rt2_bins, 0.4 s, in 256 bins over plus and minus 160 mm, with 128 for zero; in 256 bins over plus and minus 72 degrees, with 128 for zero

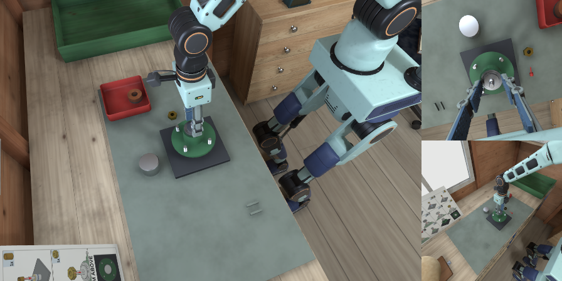R 526 11 142, 0 0 -100, 0 -100 0, 46. Base. Camera 651 424 748, -21 -48 -85, -93 35 3

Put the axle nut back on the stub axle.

0 129 123 163 128 128 132 178 128 128 128
